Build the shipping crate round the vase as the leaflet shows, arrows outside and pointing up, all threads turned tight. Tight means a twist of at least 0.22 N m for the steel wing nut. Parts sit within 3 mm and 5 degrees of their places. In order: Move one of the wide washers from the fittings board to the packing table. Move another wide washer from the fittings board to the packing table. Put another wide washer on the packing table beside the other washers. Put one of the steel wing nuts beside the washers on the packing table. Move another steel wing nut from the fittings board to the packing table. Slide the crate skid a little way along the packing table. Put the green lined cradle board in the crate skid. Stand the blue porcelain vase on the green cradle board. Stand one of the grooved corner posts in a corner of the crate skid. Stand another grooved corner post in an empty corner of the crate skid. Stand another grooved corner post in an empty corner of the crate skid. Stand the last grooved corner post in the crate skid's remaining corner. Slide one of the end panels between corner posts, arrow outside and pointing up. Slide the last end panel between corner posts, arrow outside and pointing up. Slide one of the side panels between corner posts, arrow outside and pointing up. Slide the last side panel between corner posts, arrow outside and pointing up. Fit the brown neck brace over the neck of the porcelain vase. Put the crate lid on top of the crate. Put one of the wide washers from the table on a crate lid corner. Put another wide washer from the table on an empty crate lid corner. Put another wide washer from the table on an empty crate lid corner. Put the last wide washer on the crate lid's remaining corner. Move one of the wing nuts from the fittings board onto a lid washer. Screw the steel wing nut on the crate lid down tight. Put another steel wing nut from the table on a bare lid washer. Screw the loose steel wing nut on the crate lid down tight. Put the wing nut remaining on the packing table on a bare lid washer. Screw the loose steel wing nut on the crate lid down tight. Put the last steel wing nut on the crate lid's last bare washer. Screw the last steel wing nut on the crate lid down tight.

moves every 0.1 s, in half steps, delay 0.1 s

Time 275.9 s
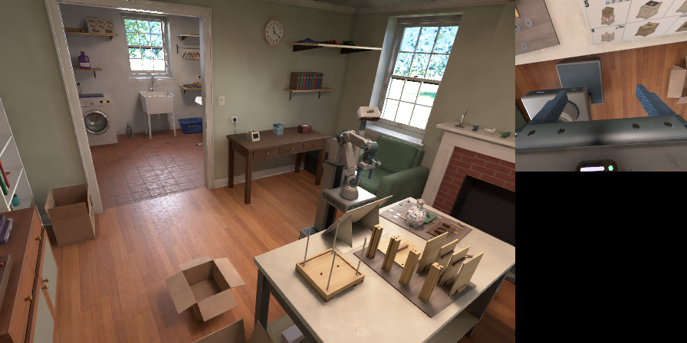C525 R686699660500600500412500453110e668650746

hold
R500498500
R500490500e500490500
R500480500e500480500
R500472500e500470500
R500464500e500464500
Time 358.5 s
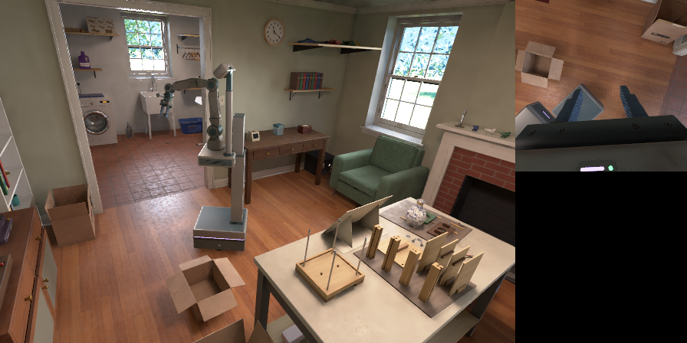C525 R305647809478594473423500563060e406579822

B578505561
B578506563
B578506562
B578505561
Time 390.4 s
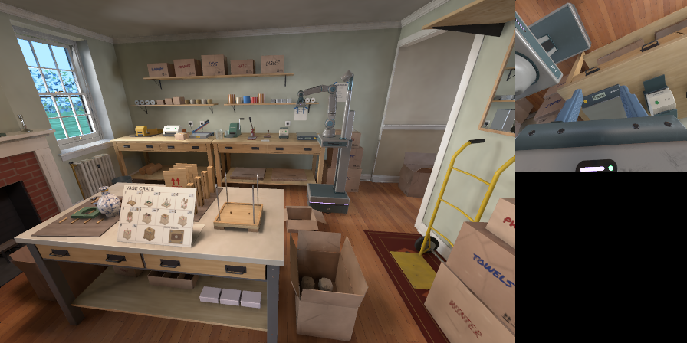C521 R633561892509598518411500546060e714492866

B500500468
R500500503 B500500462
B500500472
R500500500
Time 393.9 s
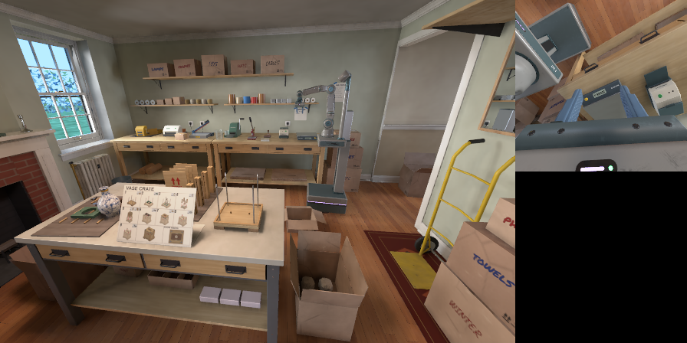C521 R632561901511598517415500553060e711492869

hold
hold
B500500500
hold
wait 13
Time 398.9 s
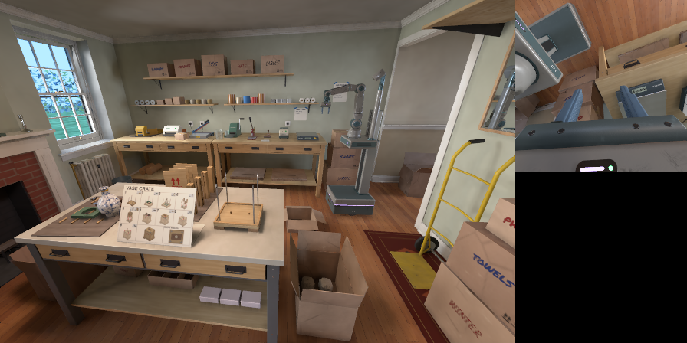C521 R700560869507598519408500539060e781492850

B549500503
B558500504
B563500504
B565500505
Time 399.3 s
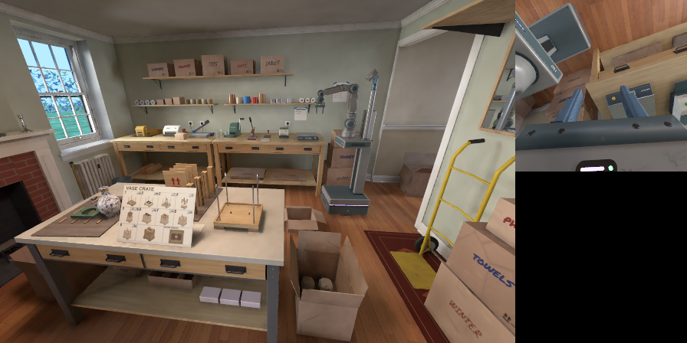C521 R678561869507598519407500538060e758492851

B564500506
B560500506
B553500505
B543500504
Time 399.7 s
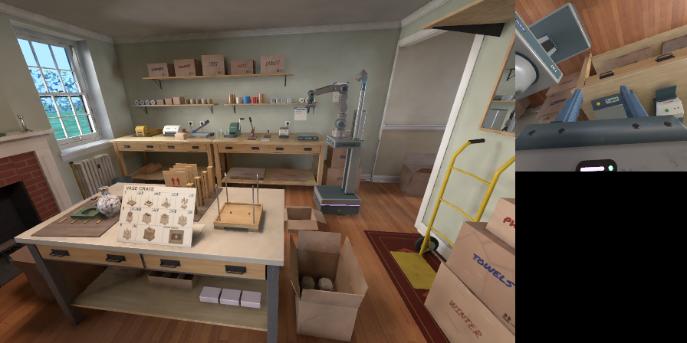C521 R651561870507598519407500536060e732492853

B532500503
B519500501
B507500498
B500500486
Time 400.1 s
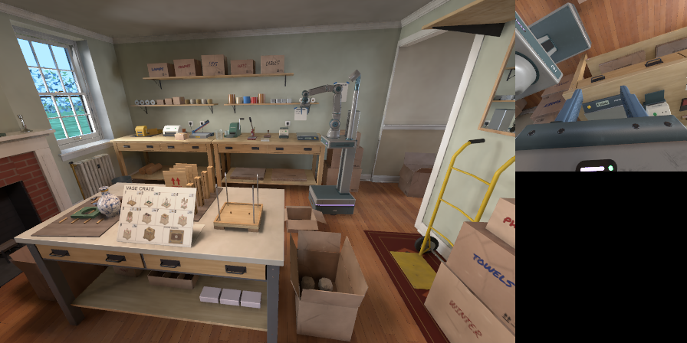C521 R639561869507598519407500536060e723492853

B498500468
R500500503 B499500449
B500500438
R500500503 B501500434
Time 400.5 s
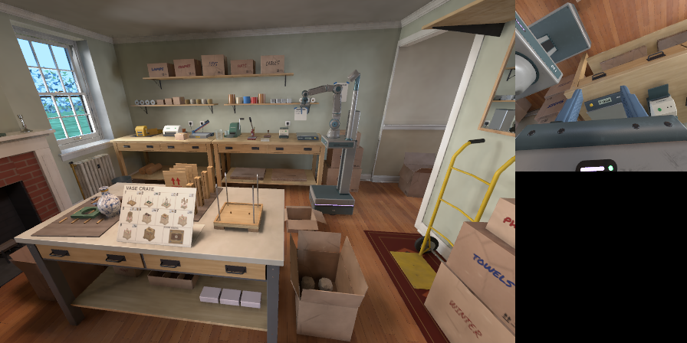C521 R642561880509598518411500545060e724492855

B500500436
B500500444
B500500459
B500500477
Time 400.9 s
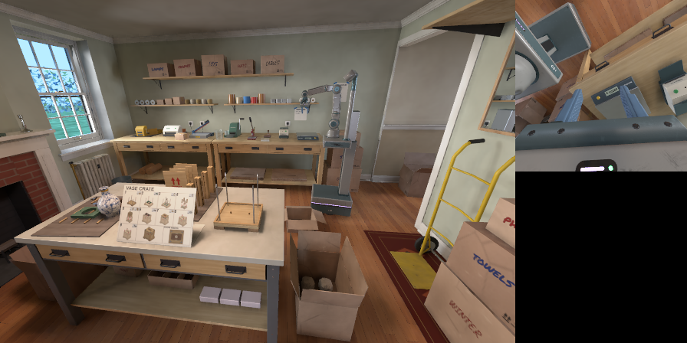C521 R648561896512598516419500559060e724492858

R498500499 B503500494
R500500497 B513500503
B526500506
B539500507
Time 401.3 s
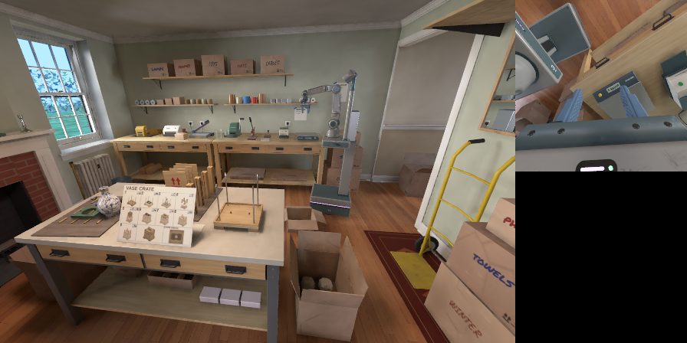C521 R649560900512598516421500562060e723492859

B550501508
R497500500 B559501509
B563501509
B565500508
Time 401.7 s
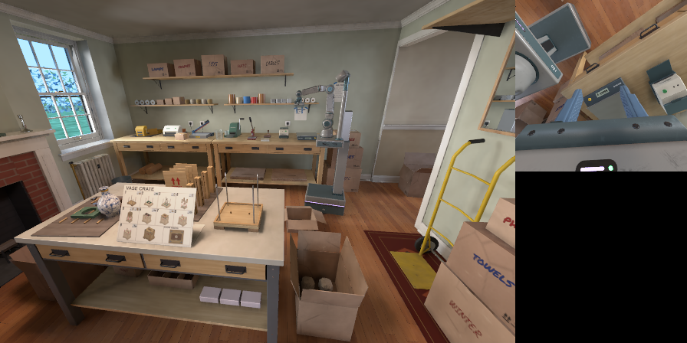C521 R625561905512598516420500560060e697492867

B563501509
B557501508
B548500507
B538500503
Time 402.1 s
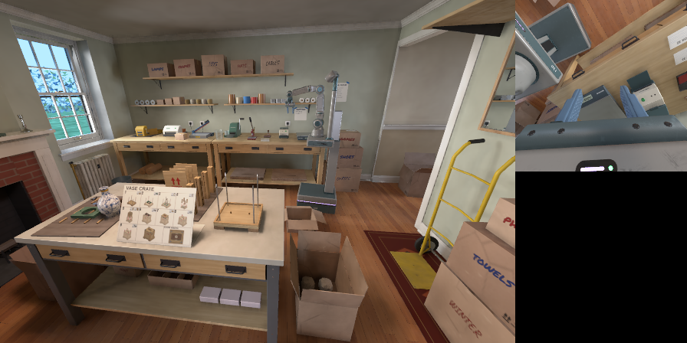C521 R601561910512598516418500558060e679492873

B525500503
B512500503
B510500505
B520500512
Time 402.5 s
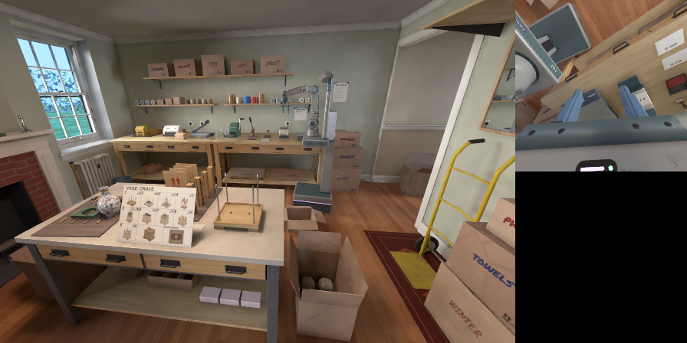C521 R590561912512598516418500557060e667492876

B536501520
B549501526
R496502499 B556502529
B558502530
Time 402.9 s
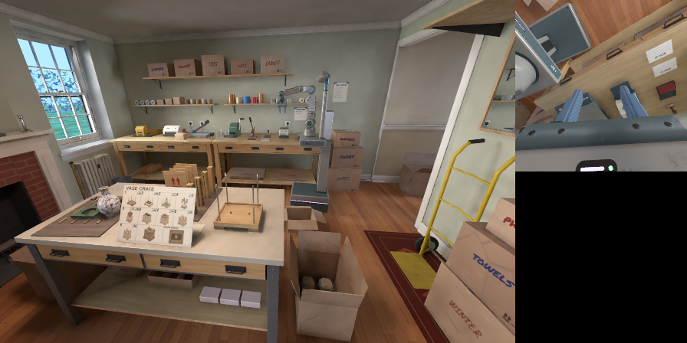C521 R576561911511598517415500553060e655492879

B553501528
B544501521
B530501515
B514500508
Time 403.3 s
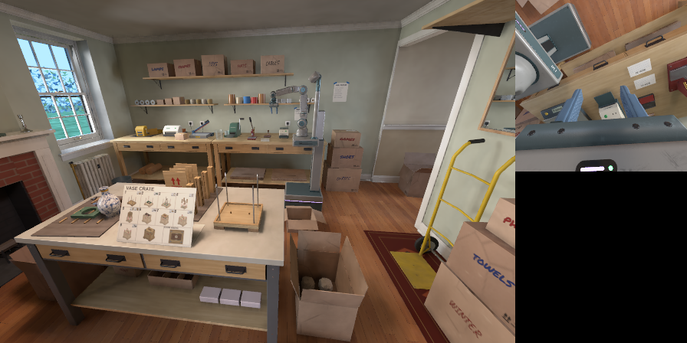C521 R549561906509598518411500545060e630492882

R504498501 B504500501
B503500499
B508500500
B513500501
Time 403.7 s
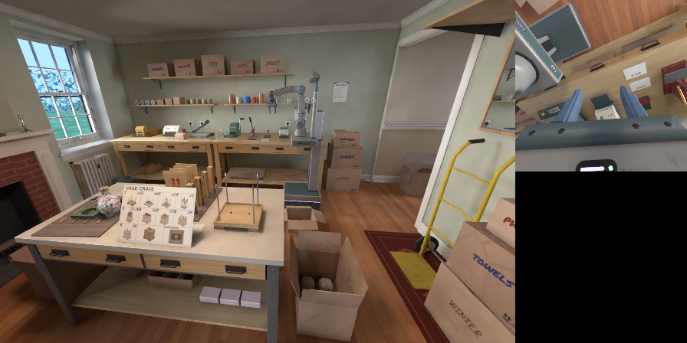C521 R547561906509598518411500545060e627492882

B517500502
B520500503
B524500503
B528500503
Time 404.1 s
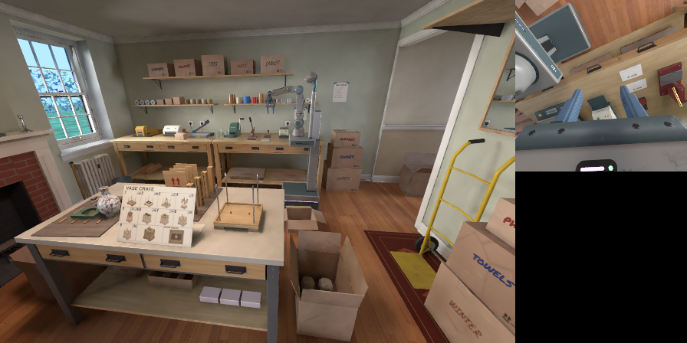C521 R540561907509598518410500544060e622492883

B532500503
R500500500 B535500503
B539500504
B542500504
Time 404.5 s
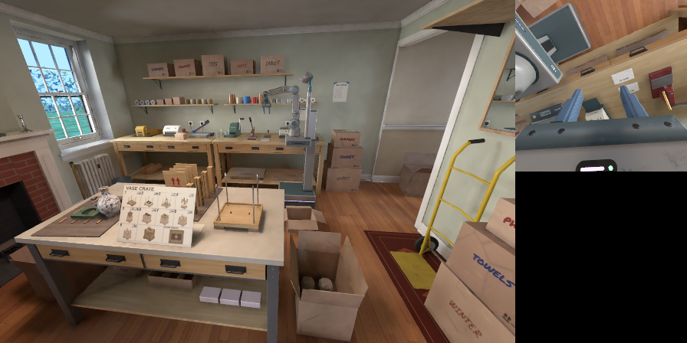C521 R525561908509598518410500543060e605492885

B546500504
B548500504
B551501505
B554501506
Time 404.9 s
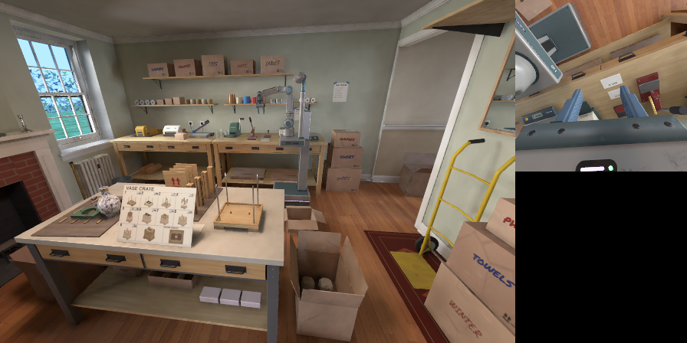C521 R505561909509598518409500542060e585492887

B558501504
B560500503
B562500504
B564500506
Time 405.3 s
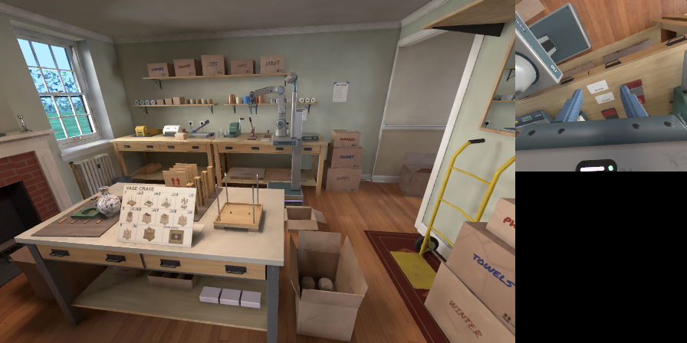C521 R481561910508598518409500541060e560492889

B567501507
B569501507
B571501506
B572500504
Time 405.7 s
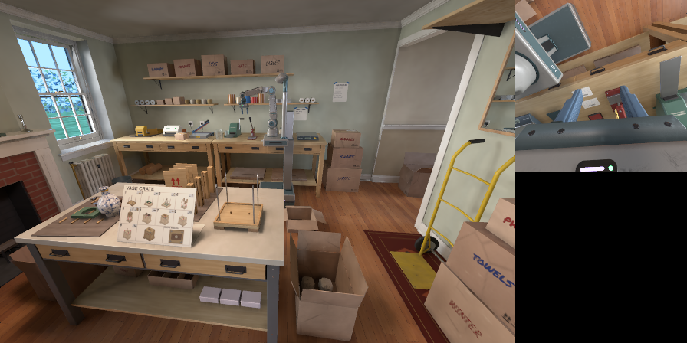C521 R452561910508598518408500539060e531492891

B574500505
B575500506
B576501508
B577501508
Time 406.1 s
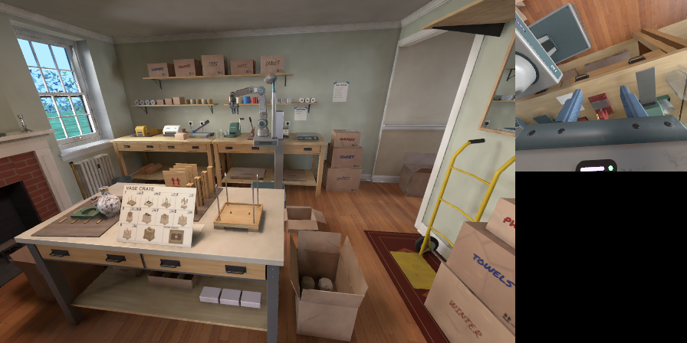C521 R420561911508598519407500538060e500492893

B578501507
B579500506
B579500506
B579501507
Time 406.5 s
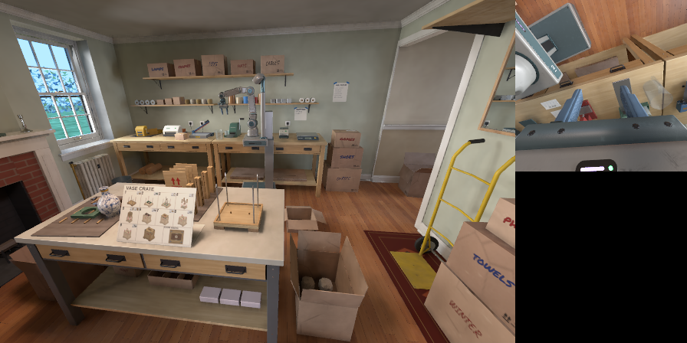C521 R387561911507598519407500536060e467492895

B579501508
B579501507
B578500505
B577501506
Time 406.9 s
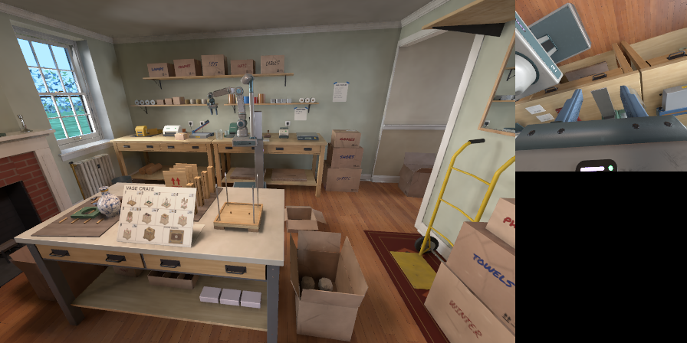C521 R358561910507598519406500534060e442492895

B577501507
B576501507
B574500505
B573500506
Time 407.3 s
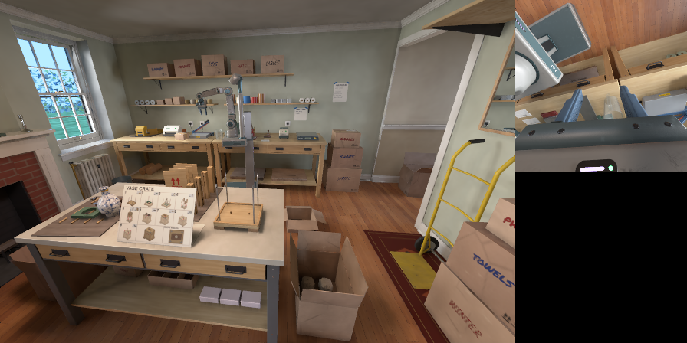C521 R325561908506598519405500532060e409492895

B572501507
B570501507
B568500505
B566500504
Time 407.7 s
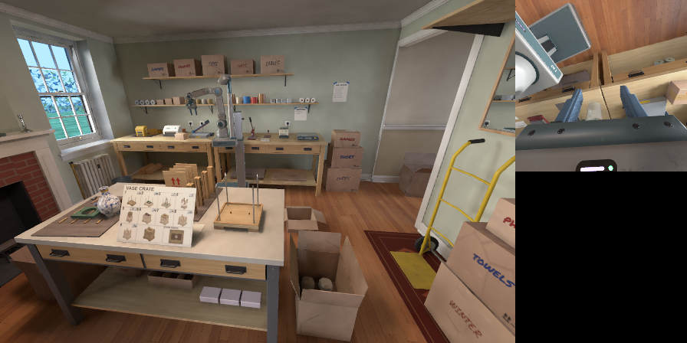C521 R291561906506598519405500530060e372492895

B563500506
B561500507
B559500506
B556500506
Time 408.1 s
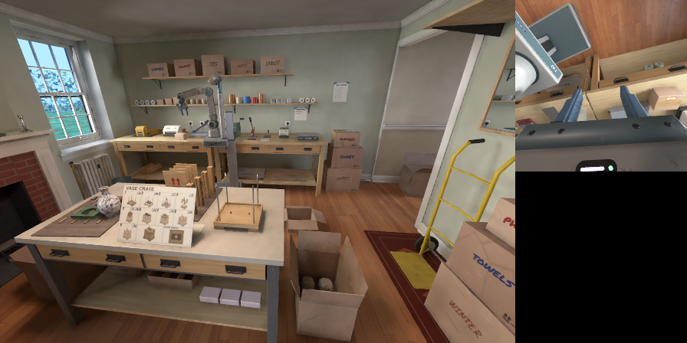C521 R267561904506598519404500529060e352492894

B553500505
B550500505
B547500505
B544500504
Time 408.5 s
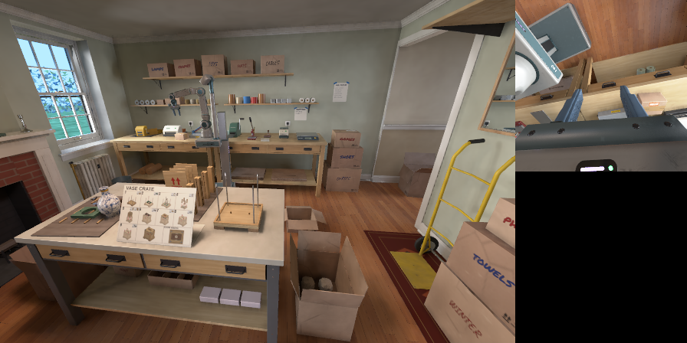C521 R244561902506598519404500527060e329492893

B541500504
B537500504
B533500504
B530500502
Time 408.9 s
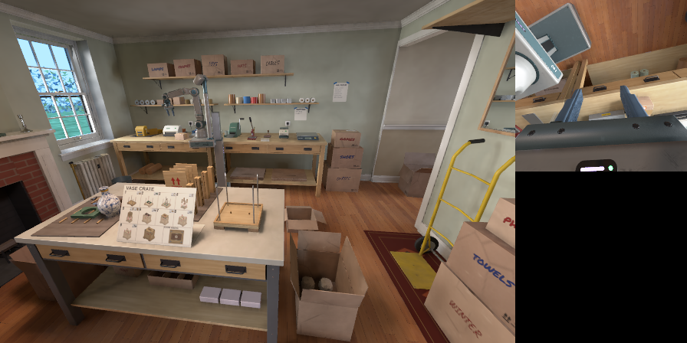C521 R227561900505598519403500526060e312492892

B527500502
B523500502
B518500502
B515500502
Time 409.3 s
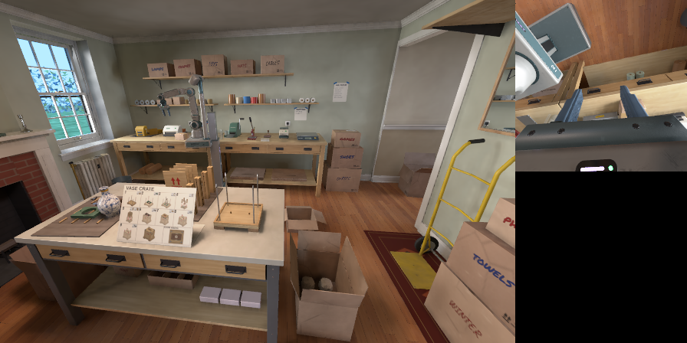C521 R215561898505598519403500526060e300492891

B511500501
B507500501
hold
B502500502
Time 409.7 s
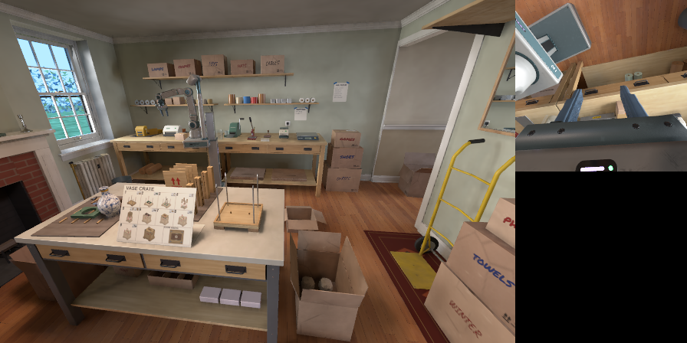C521 R210561898505598519403500525060e295492891

B504500506
B507500512
B510500518
B513501523
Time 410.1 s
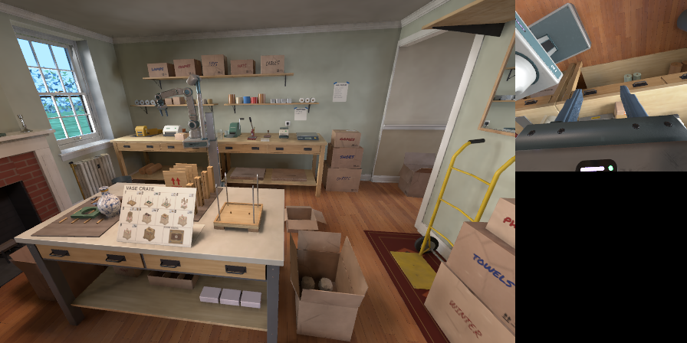C521 R209561896505598519403500524060e294492890

B516501528
R498500499 B519501533
B523501537
B525501542
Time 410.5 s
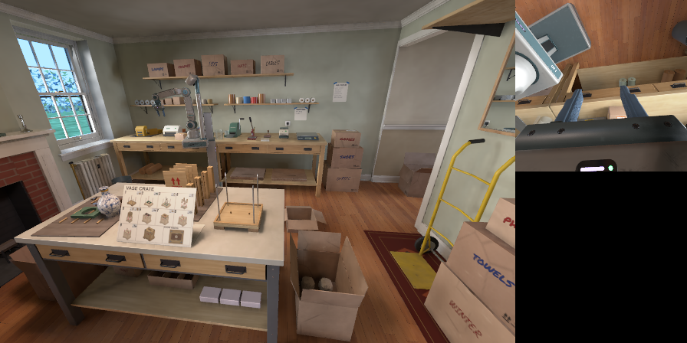C521 R202561887503598520401500516060e287492888

B528501546
B530502551
B533502556
B535502559
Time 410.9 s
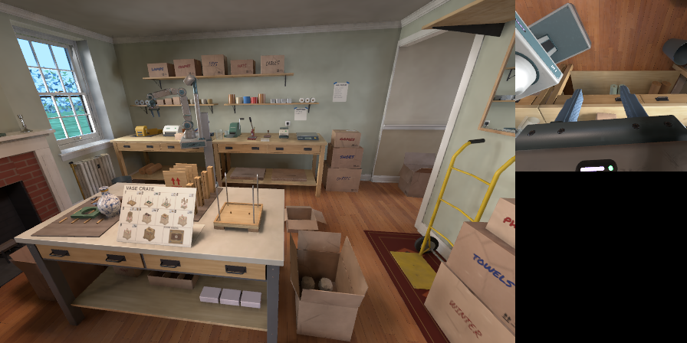C521 R193561870500598520400500502060e277492883

R500500497 B538502562
B540503567
B542503571
B544503573
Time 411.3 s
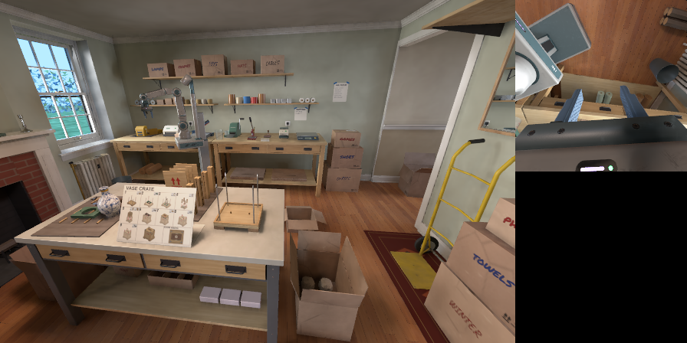C521 R182561842496598520402500481060e260492870

B545503575
B547504580
B548504582
B549504583
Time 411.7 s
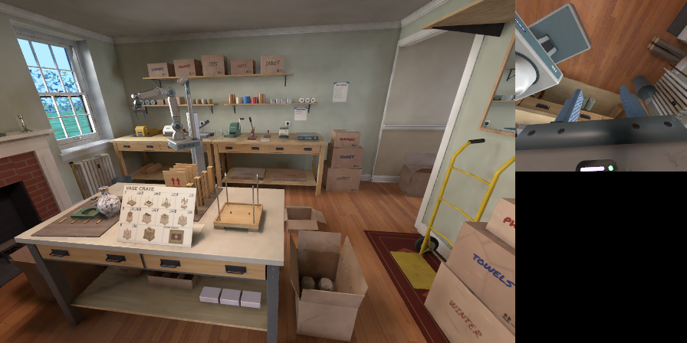C521 R178561814492598519407500462060e250492859

B550504583
B551505586
B552505588
B552505588
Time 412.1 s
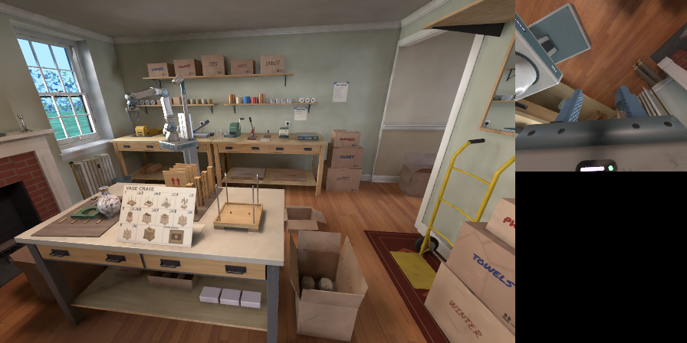C521 R181561779488598516420500440060e240492841

B552505586
B552505587
B552505587
B552505587
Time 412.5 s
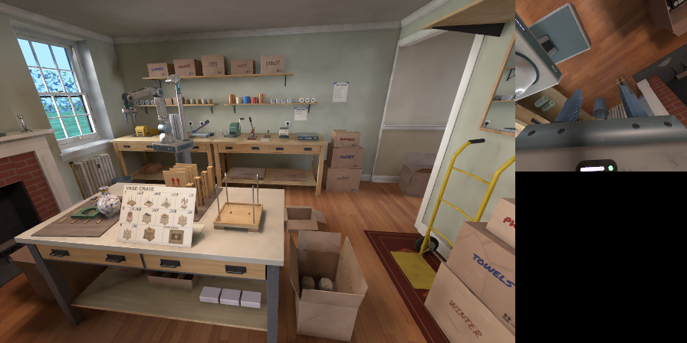C521 R194561744484598512438500421060e234492819

B552505586
B551505584
B549505582
R502500501 B548505580
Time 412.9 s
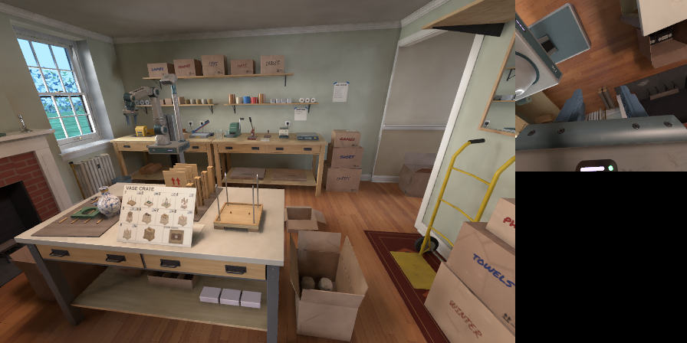C521 R215561713482598508460500408060e234492796

B547504578
B546504574
B544504572
B542504569
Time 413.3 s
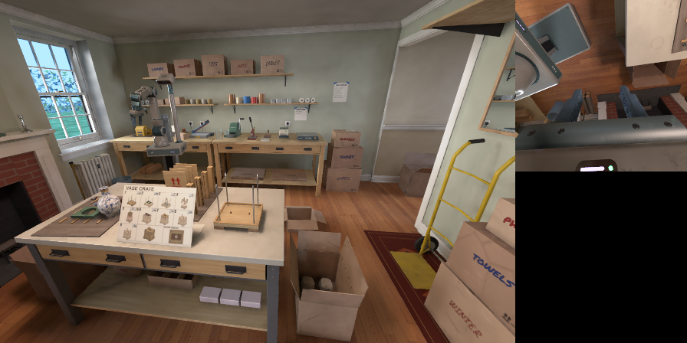C521 R240561691480598503484500401060e240492776

B540503564
B538503560
B536503556
B534503553
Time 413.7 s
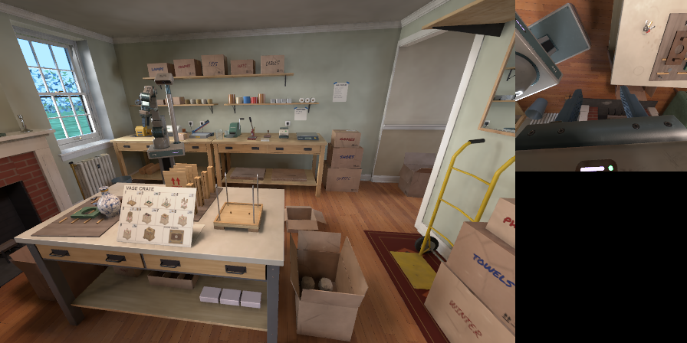C521 R267561678480598499504500400060e248492761

R499500502 B531502547
B528502542
B526501537
B523501533
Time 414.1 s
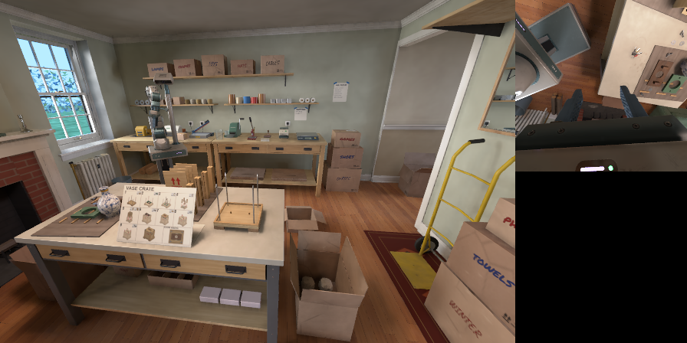C521 R289561671480598496521500402060e257492750

B520501528
B517501525
R497498500 B515501521
B512501517
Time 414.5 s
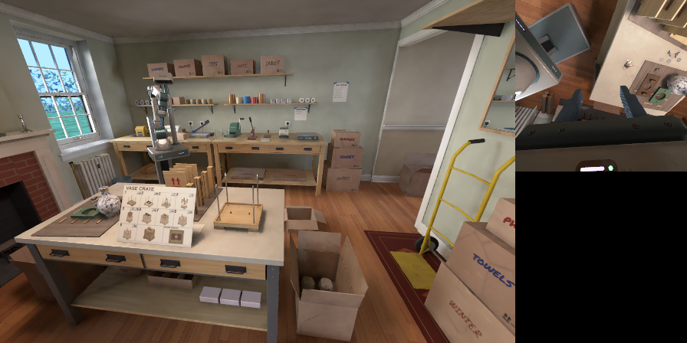C521 R304561668481598494531500405060e264492742

R498500499 B508500513
B505500508
hold
hold
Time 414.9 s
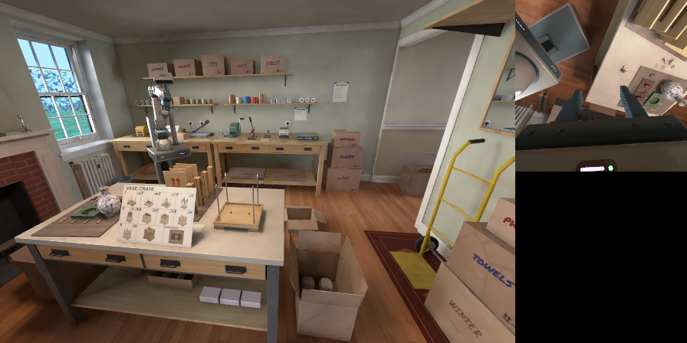C521 R308561667481598493534500406060e266492741

hold
hold
hold
hold
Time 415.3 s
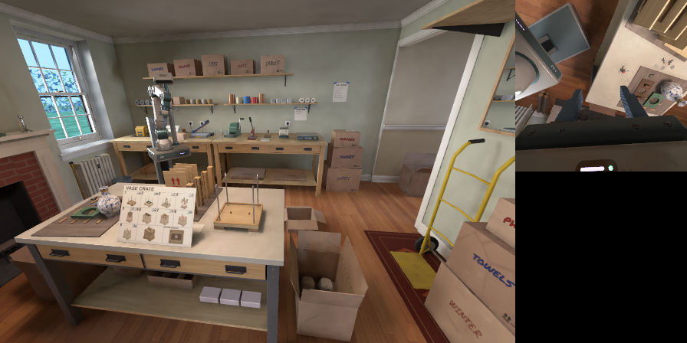C521 R309561667481598493534500406060e266492741

hold
hold
B502500502
B508500511
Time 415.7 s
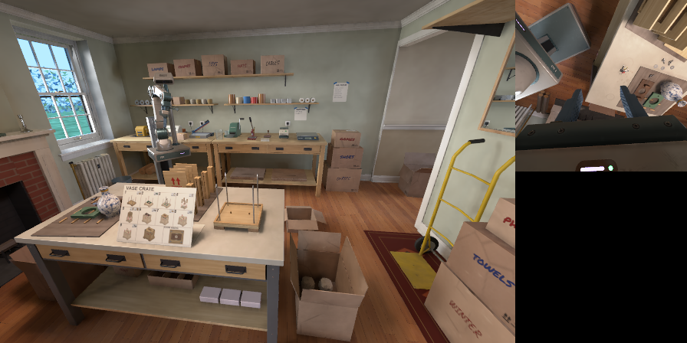C521 R309561667481598493535500406060e266492741

B517500525
B527501539
B536501549
R503500500 B543502557
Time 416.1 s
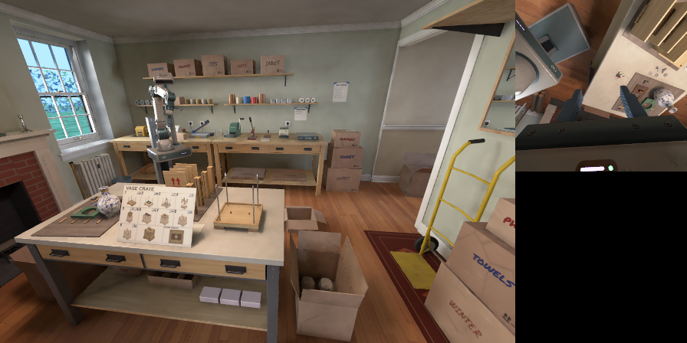C521 R319561667482598492542500409060e271492737

R503500500 B548502566
B551503573
B551503575
R502500501 B550503574
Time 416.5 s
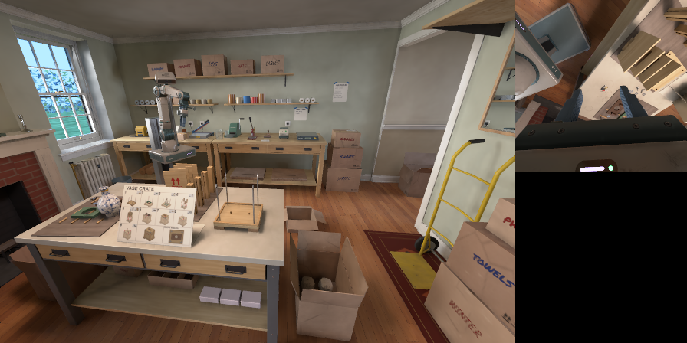C521 R353561667484598488561500420060e294492724

B547503569
B541502562
B534502551
B526501538
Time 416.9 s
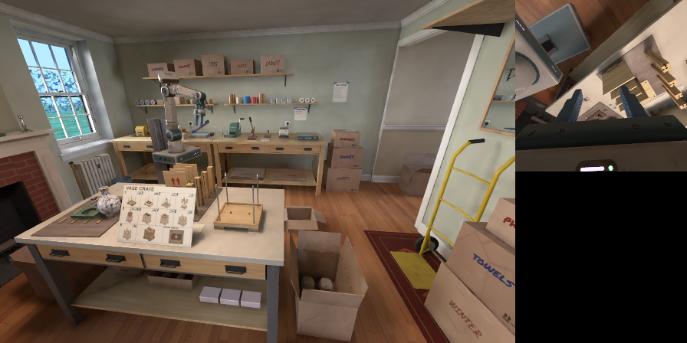C521 R382561675486598485575500434060e311492719

R496500499 B517500524
B507500510
hold
R496498499
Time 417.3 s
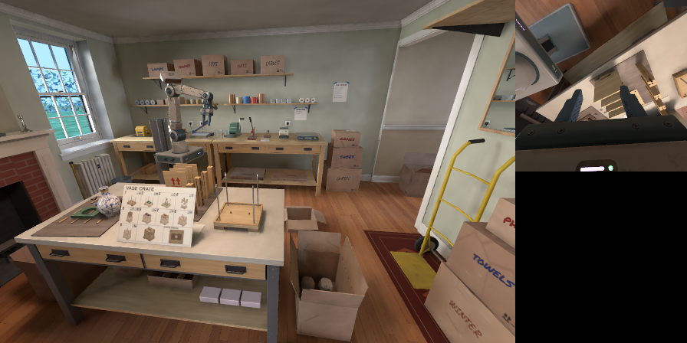C521 R391561678487598484579500438060e316492718

hold
hold
hold
hold
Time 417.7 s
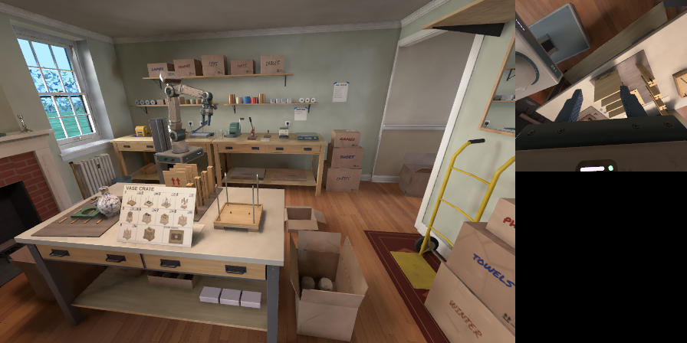C521 R390561678488598484579500438060e315492719

hold
hold
hold
hold
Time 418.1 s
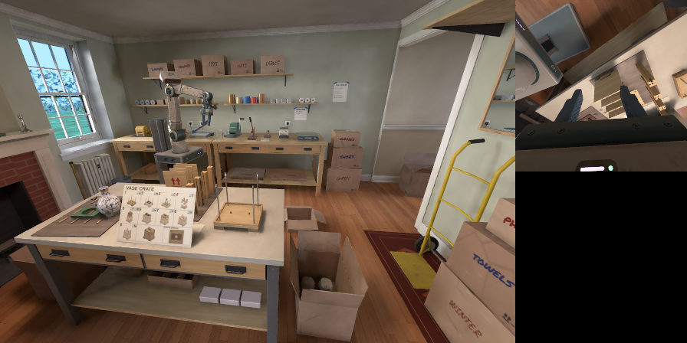C521 R390561678488598484579500438060e315492719

B503500500
B509500501
B517500502
B524500503
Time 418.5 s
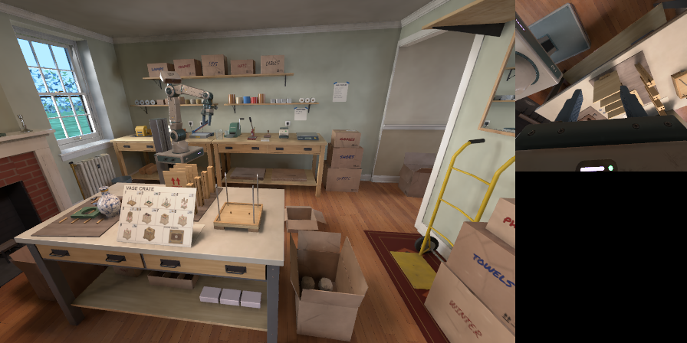C521 R392561678488598484579500439060e317492718

B531500504
B537500504
B543500506
B549500507
